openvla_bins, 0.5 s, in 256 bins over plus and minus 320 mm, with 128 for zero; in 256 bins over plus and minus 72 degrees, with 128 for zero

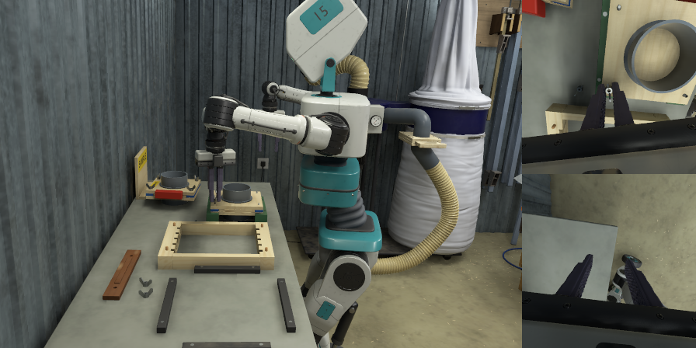R 30 -110 2028, -4 96 27, 100 2 6, 60. L -158 82 1604, -4 96 27, 95 -5 32, 13. Base. Camera 608, 4 -96 -27

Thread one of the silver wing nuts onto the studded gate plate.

128 128 128 128 128 128 119 128 130 129 128 139 131 0 128 128 128
